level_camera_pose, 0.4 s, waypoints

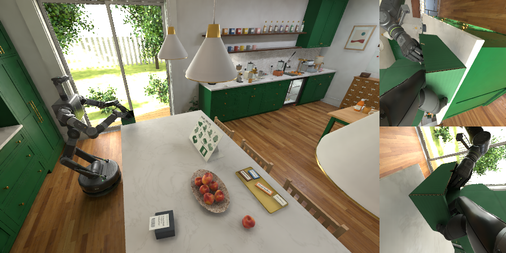R -725 922 1654, 60 76 24, -38 0 92, 5, tips 16 34 124, 22 54 125, 4 54 126, -13 54 122, -28 51 109. L -808 945 1853, 66 69 29, -39 0 92, 4, tips 12 -36 123, 21 -56 123, 5 -55 126, -12 -57 121, -28 -55 109. Base. Camera 1042, -1 53 85, 100 1 0
R319731663560576524462500592005t500500500i500500500m500500500r500500500l500500500 L298736713566569529461500592004t500500500i500500500m500500500r500500500l500500500 B500500500

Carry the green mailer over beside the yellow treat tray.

R319730664560576524462500593000t503520493i499493497m500496498r501493497l501499500 L298736714566569529460500592001t504481493i500504498m500513493r499502499l501500500 B500535457
